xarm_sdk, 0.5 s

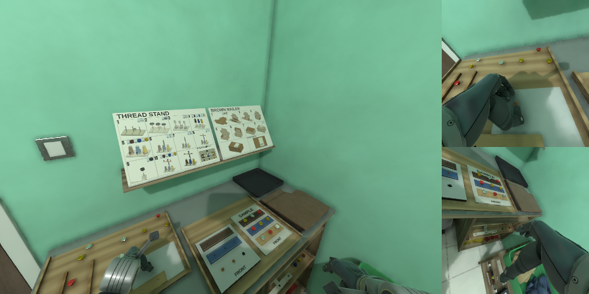R 345 -363 107, 5 -4 -100, 95 -31 6, 96, tips 15 -12 123, 21 106 124, 4 106 125, -13 107 122, -28 104 102. L 542 235 22, 30 -27 -91, -67 -75 0, 14, tips 17 -26 106, 17 -68 108, 6 -43 74, -10 -40 66, -22 -39 59. Base. Camera 125 -10 635, 94 -10 -33, -10 -99 0
right.set_servo_cartesian([344.8, -363.4, 106.9, 176.8, 1.4, 72.0])
right.set_gripper_position(850)
right.move_thumb(15.0, -12.0, 123.1)
right.move_index(21.1, 105.6, 124.2)
right.move_middle(4.0, 106.3, 125.3)
right.move_ring(-12.5, 106.7, 121.6)
right.move_little(-28.1, 104.4, 102.2)
left.set_servo_cartesian([541.7, 234.8, 22.2, 180.0, -24.0, -41.8])
left.set_gripper_position(126)
left.move_thumb(16.8, -26.3, 106.2)
left.move_index(17.1, -67.7, 108.0)
left.move_middle(6.4, -43.2, 73.7)
left.move_ring(-9.8, -40.2, 65.9)
left.move_little(-21.5, -39.1, 59.3)
base.move(0.0, 0.0, 0.0)

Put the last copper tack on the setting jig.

right.set_servo_cartesian([344.8, -363.2, 107.1, 176.8, 1.4, 72.0])
left.set_servo_cartesian([538.8, 237.3, 6.2, 179.9, -24.0, -45.6])
left.set_gripper_position(59)
left.move_thumb(17.8, -30.8, 106.2)
left.move_index(18.1, -62.7, 108.0)
left.move_middle(6.5, -43.3, 73.0)
left.move_ring(-9.8, -40.2, 66.0)
left.move_little(-21.3, -39.1, 59.4)
